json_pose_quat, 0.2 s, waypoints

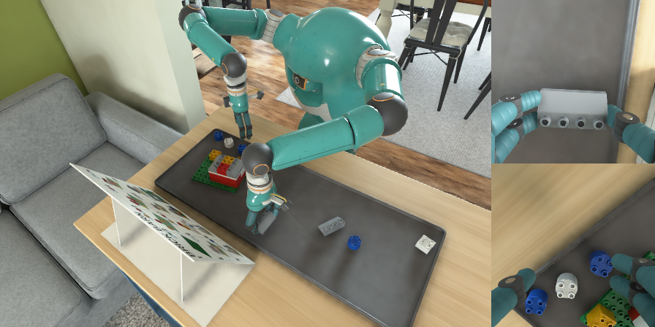R 450 -8 79, 0 0 -100, 38 92 0, 73, tips 0 -46 146, 12 45 146, -12 44 146. L 627 301 47, -1 1 -100, 98 22 0, 57, tips 0 37 145, 12 -37 146, -12 -37 146. Base. Camera 921 679 775, -39 -57 -72, -77 63 -8
{"right": {"position": [0.450, -0.008, 0.079], "rotation": [0.003, 0.195, 0.981, 0.000], "gripper": 0.073, "thumb": [0.000, -0.046, 0.146], "index": [0.012, 0.045, 0.146], "middle": [-0.012, 0.044, 0.146]}, "left": {"position": [0.627, 0.301, 0.047], "rotation": [0.005, -0.626, -0.780, -0.002], "gripper": 0.057, "thumb": [0.000, 0.037, 0.145], "index": [0.012, -0.037, 0.146], "middle": [-0.012, -0.037, 0.146]}, "base": [0.000, 0.000, 0.000]}

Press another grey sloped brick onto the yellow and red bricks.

{"right": {"index": [0.012, 0.044, 0.146]}, "left": {"position": [0.621, 0.275, 0.071], "rotation": [0.006, -0.613, -0.790, -0.002], "gripper": 0.042, "thumb": [0.000, 0.002, 0.133], "index": [0.012, -0.009, 0.140], "middle": [-0.012, -0.009, 0.139]}}
